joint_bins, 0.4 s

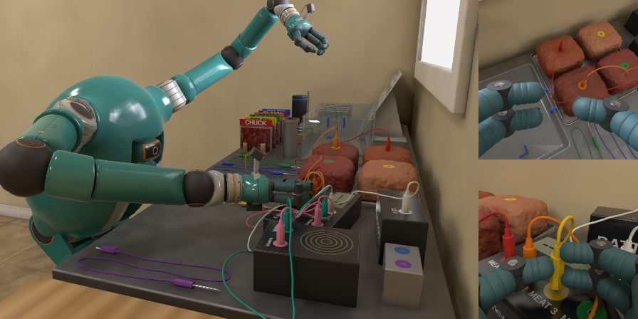R joints 80 84 -64 113 -33 -25 -156, 671 -204 77, 88 47 -5, 47 -88 9, 3, tips 0 -11 129, 12 9 131, -12 9 131. L joints 145 92 -75 89 -72 75 -83, 597 289 349, 66 -35 -67, -47 -88 0, 22, tips 0 20 130, 12 -19 131, -12 -20 131. Torso joints 352. Base. Camera 803 -980 346, -34 91 -26, 94 34 -1

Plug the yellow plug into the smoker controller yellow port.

123 124 127 124 122 129 130 0 128 128 128 128 128 128 128 128 128 128 127 128 127 128 128 128 44 128 128 128 128 128 128 128 128 128 128 128 128 128
